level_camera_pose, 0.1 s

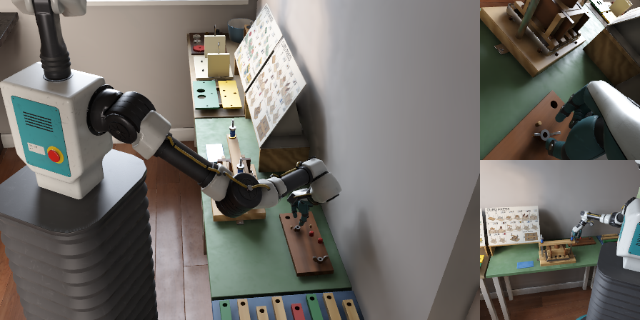R 225 1128 1303, 0 100 0, -39 0 92, 14, tips 15 26 124, 15 67 126, 6 43 74, -10 40 67, -21 39 60. Base. Camera 1195, 2 57 82, 100 -3 0
R556782576500600500461500592014t500500500i500500500m500500500r500500500l500500500 B500500500

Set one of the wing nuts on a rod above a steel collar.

R556783575500600500461500592014t500499500l500500499
